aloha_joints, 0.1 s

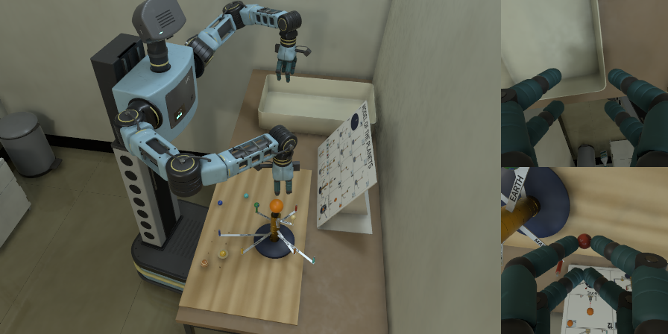R joints 92 34 -92 87 91 -87 -56, 531 -132 165, 5 3 -100, -33 94 1, 10, tips 19 -13 131, 19 13 131, -19 5 131, -19 -8 130. L joints 145 82 -127 115 104 -103 122, 387 371 272, 0 0 -100, 0 -100 0, 43, tips 19 30 131, 19 -29 131, -19 -29 131, -19 29 131. Torso joints 668. Base. Camera 738 -1008 1175, -24 66 -71, 94 34 0
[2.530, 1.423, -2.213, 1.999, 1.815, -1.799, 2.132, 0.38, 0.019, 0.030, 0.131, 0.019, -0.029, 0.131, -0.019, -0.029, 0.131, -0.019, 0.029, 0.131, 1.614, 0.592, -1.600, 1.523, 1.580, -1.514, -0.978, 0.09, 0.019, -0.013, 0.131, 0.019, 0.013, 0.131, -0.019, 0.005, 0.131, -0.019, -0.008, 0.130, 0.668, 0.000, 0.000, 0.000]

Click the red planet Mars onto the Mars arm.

[2.530, 1.423, -2.212, 1.998, 1.817, -1.800, 2.131, 0.38, 0.019, 0.030, 0.131, 0.019, -0.029, 0.132, -0.019, -0.029, 0.132, -0.019, 0.029, 0.132, 1.614, 0.456, -1.596, 1.195, 1.577, -1.500, -1.179, 0.00, 0.019, -0.010, 0.130, 0.019, 0.009, 0.129, -0.019, 0.000, 0.129, -0.019, -0.004, 0.129, 0.667, 0.000, 0.000, 0.000]
